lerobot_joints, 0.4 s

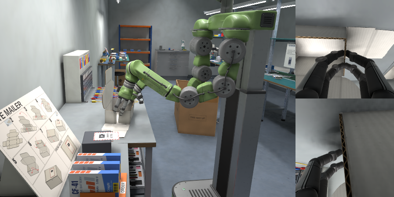R joints -4 -8 21 107 147 92 77, 582 -190 33, 69 -6 -73, 17 98 9, 10, tips 19 -12 142, 18 14 142, -18 13 144, -18 -9 142. L joints -20 6 48 67 132 126 54, 593 22 72, 35 -7 -93, 19 98 0, 0, tips 18 6 146, 18 -6 146, -18 -5 145, -18 4 144. Torso joints 629. Base. Camera 639 1259 478, -16 -95 -26, -99 16 3
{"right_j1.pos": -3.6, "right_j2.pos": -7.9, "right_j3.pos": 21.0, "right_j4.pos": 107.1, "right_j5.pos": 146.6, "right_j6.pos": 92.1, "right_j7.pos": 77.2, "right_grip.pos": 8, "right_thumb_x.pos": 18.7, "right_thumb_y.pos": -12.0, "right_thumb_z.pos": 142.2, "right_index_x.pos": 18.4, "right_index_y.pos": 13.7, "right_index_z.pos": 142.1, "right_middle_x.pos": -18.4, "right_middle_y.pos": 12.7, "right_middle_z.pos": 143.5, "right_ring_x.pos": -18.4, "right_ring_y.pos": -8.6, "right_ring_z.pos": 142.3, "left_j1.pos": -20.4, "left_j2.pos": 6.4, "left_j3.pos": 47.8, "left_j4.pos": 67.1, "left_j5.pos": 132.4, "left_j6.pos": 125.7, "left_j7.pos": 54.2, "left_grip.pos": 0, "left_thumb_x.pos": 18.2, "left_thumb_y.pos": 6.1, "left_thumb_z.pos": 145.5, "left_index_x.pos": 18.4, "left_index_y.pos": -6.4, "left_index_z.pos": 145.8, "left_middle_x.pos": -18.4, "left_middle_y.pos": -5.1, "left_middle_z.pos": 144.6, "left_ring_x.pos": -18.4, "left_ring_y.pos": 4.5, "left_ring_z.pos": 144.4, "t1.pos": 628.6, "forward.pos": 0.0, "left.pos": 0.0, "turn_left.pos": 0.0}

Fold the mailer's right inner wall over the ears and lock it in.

{"right_j1.pos": -6.8, "right_j2.pos": -7.9, "right_j3.pos": 18.9, "right_j4.pos": 104.9, "right_j5.pos": 141.2, "right_j6.pos": 88.1, "right_j7.pos": 79.2, "right_grip.pos": 0, "right_thumb_x.pos": 18.7, "right_thumb_y.pos": -11.3, "right_thumb_z.pos": 141.1, "right_index_x.pos": 18.4, "right_index_y.pos": 6.9, "right_index_z.pos": 139.8, "right_middle_x.pos": -18.4, "right_middle_y.pos": -2.9, "right_middle_z.pos": 137.1, "right_ring_x.pos": -18.4, "right_ring_y.pos": 2.7, "right_ring_z.pos": 137.2, "left_j1.pos": -20.2, "left_j2.pos": 7.6, "left_j3.pos": 46.5, "left_j4.pos": 65.3, "left_j5.pos": 132.8, "left_j6.pos": 125.6, "left_j7.pos": 54.3, "left_grip.pos": 0, "left_thumb_x.pos": 18.8, "left_thumb_y.pos": -15.8, "left_thumb_z.pos": 132.6, "left_index_x.pos": 18.4, "left_index_y.pos": 25.5, "left_index_z.pos": 124.8, "left_middle_x.pos": -18.4, "left_middle_y.pos": 24.8, "left_middle_z.pos": 125.9, "left_ring_x.pos": -18.4, "left_ring_y.pos": -25.4, "left_ring_z.pos": 125.6, "t1.pos": 626.9, "forward.pos": 0.0, "left.pos": 0.0, "turn_left.pos": 0.0}
